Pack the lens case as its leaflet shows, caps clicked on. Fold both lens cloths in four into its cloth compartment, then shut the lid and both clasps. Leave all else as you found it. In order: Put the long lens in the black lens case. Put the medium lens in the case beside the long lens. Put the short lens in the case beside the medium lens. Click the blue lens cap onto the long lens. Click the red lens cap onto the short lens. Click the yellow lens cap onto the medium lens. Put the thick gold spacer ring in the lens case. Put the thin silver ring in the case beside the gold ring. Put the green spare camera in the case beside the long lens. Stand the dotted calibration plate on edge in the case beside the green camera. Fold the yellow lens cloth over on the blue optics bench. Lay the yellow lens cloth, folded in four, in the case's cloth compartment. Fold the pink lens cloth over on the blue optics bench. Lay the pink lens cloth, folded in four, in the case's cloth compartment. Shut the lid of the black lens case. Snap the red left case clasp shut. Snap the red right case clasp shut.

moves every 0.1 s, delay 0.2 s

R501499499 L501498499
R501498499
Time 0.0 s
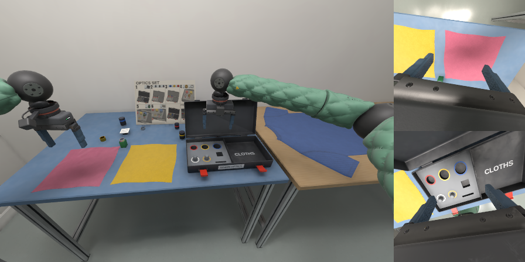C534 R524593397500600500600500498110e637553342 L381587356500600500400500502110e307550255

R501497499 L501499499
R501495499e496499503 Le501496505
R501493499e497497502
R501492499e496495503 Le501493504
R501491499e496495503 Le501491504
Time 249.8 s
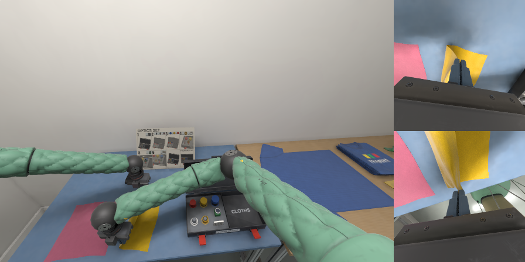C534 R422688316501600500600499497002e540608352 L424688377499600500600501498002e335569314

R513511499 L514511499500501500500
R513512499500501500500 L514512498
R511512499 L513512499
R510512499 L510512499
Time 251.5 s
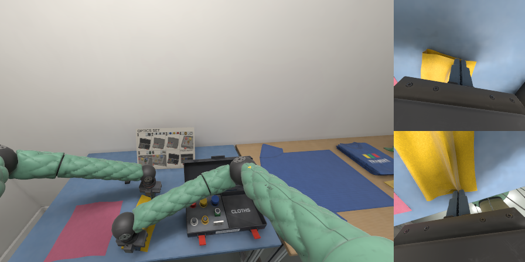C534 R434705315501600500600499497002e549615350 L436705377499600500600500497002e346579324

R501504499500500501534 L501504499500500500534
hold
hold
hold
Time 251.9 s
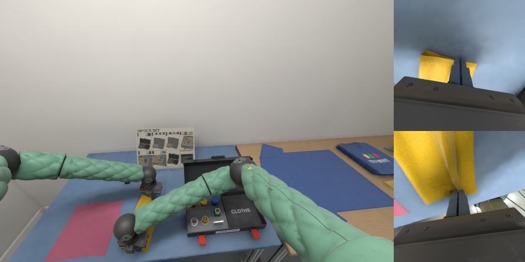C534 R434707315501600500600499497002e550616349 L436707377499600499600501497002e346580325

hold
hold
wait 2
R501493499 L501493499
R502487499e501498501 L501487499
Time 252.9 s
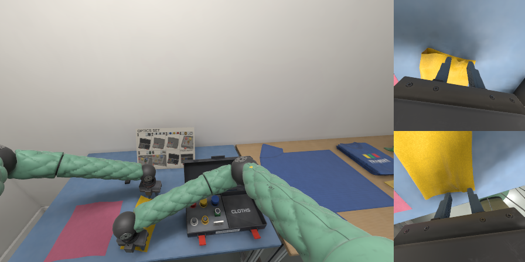C534 R434702315500600500600500498036e551615350 L436702377500600499600500498036e345579324

R511487505501488500500e508485507 L487487494499487500500
R513492507501485500503e509487506 L484492492499485500503
R514495508501483500500e509486506 L483495490499484500500
R515496509501483500505 L483495489499483500503
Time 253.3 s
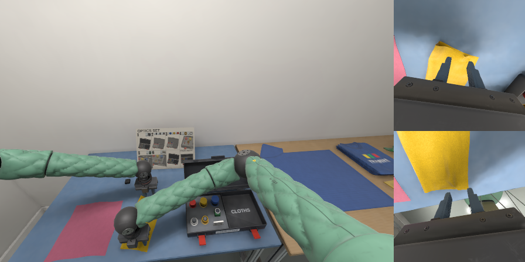C534 R438696317500600501599500512036e553609353 L431696375500600499599500512036e340575320

R513495509501483500500 L486495489499483500500
R512495510501483500503 L486495488499483500503
R510495511501483500500 L487496488499483500500
R510496512501483501503 L488496487499483500503
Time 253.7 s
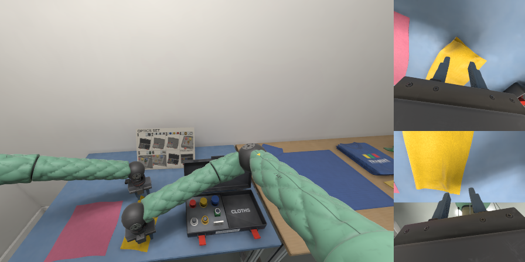C534 R443694321499600502593500536045e558602356 L425694371501600498594500535045e335574313

R509496513501483501500 L489496486499483499500
R508496512501483501503 L490496485499483499503e492500488
R506496512501483500500 L491495486499483500500e493498490
R506496512501484500503 L493495486499483500503
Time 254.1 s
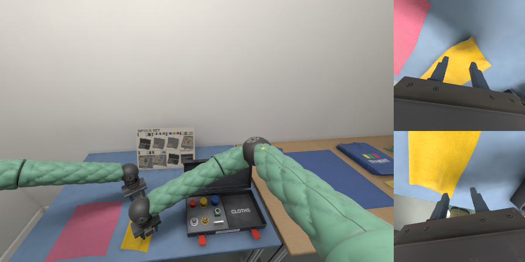C534 R447693326498600503582500557051e561596358 L419693366503600497582500557051e330575306

R505496513501483501500 L493497485499483500500
R504497513501483501503 L494498485499483499503
R503498512500483500500 L496497487500483499500
R503498512500483500503 L496498487500483500503
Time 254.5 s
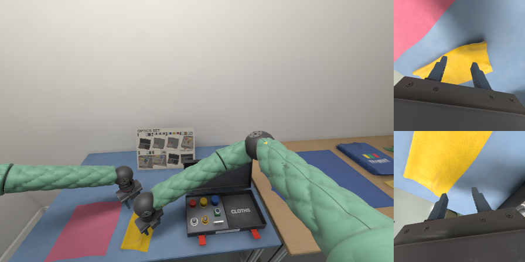C534 R449692332496600504566500575057e563590360 L416692361504600496566501575057e326574300

R502498512500483501500 L497498486500483500500
R501498512500483501500 L498498485500483500500
R500498511500483500500 L498498486500483500500
R499498511501483500500 L499498487500483500500
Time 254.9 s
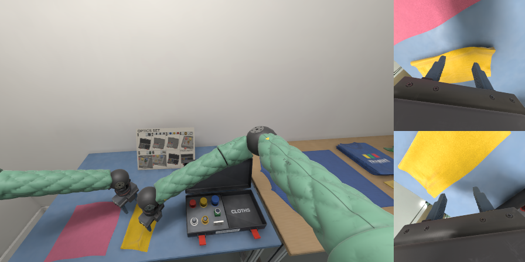C534 R449692337495600503546500589060e564585361 L414692356506600497546500589060e323574294

R498498511501483501500 L501498487499483499500e498500496
R498498511500483501500 L501498487500483499500
R498498509500485500500 L502498490500485500500
R498498507500488500500 L502498490500488500500
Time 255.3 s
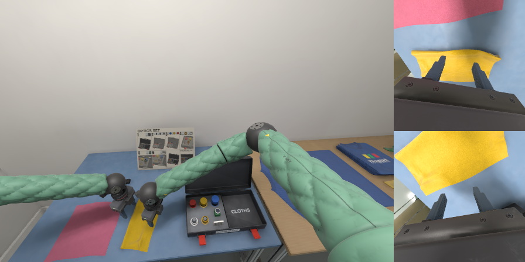C534 R448692342493600502523500597060e564581362 L414692351507600498523501597060e320574289

R498498504500491500500 L502498493500491500500
R499498503500494500500 L502498495500493500500
R499498501501497500500
hold
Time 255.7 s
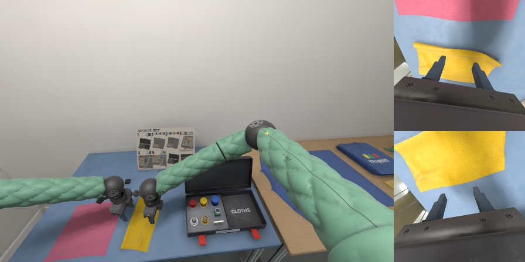C534 R447692345493600500507500600060e562579362 L414691348507600499507500600060e319575287

hold
hold
R499502499 L500502499
R498505499500500500497 L500505499500500501497
R495509499 L500510498500500502500
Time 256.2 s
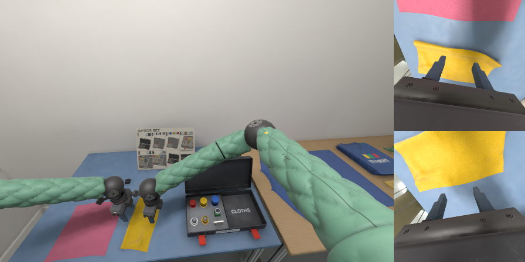C534 R447691346493600501506499600060e562579362 L414691347507600499505501600060e319575287

R493512499500500499500 L500512499500500503500
R492514498 L500514499500501503500
R493514499500500499496 L500514499501501503495
R494514499500500499500 L500514498501500503500
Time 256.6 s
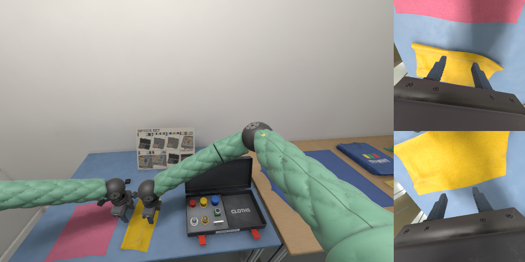C534 R445695346494600501506500600057e559581362 L414696347505600499505501600057e320577288

R494514499500501499500 L500514498500500503500
R495514499500501499500 L500514499500500502500e508506513
R497514499 L500513499
R499511498 L501510499
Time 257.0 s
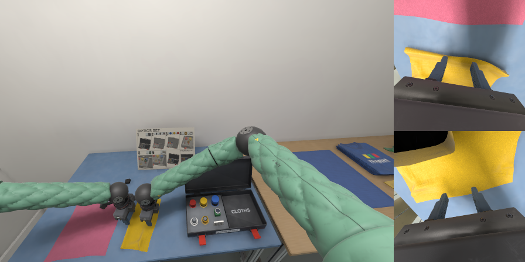C534 R442702346496600500506500600053e554586361 L414702347501600499506501600052e322580291

R501507499 L501506499
L501502499
R501500499
hold
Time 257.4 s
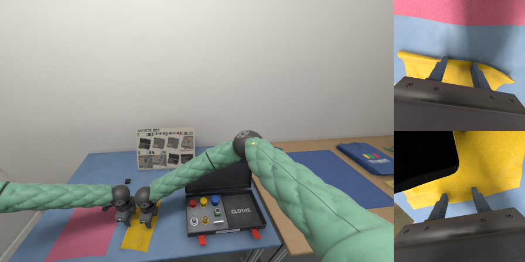C534 R441707346496600500506500600053e552589359 L414707347500600499506501600052e324581293

hold
R501500499 L501500499
R501501499 L501501499
R501502499 L501501499
R501501499 L501501499
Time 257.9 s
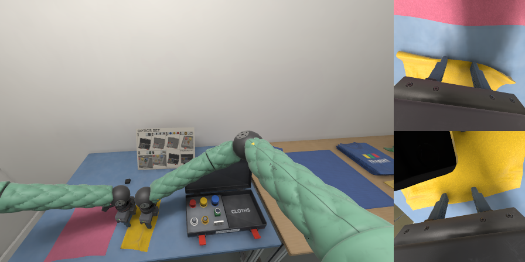C534 R441707346496600500506500600053e552590360 L413707347500600499506501600052e324581294

hold
R501500499
R501500499500500500490 L501500499500500500490
hold
hold
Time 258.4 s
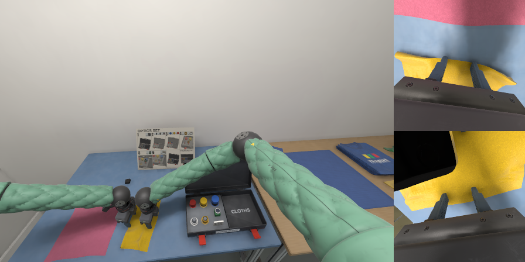C534 R441708346496600500506500600053e552590360 L413708347500600500506500600052e324582294

hold
R501500499501500500497
hold
hold
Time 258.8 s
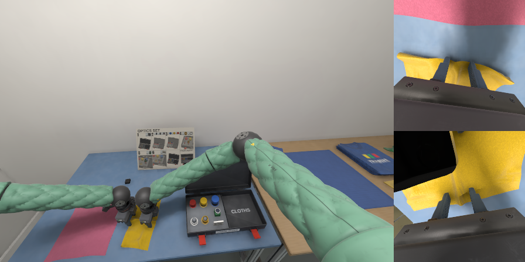C534 R441708346496600500506500600043e552590360 L413708348501600500506500600042e324582294

R501500499500500500490 L501500498500500500490
R501500499500500500490
hold
hold
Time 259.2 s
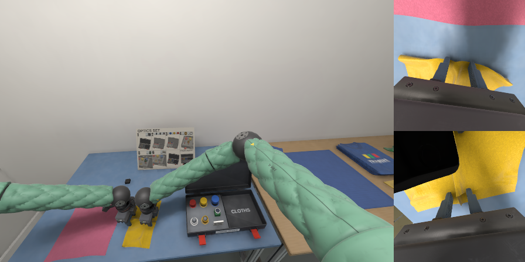C534 R440708346496600500506500600030e551590360 L413708348501600500506500600042e324582294

R501500499500500500490 L500500499500500501490
R501500499500500500490
R501500499501500500490
hold
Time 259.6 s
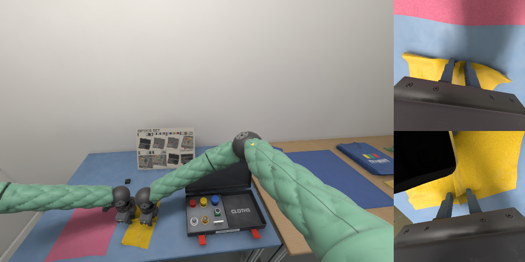C534 R440708346497600500506500600030e551590360 L413708348500600500505500600022e324582294

hold
R502500499500500500500
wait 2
R501500499
hold
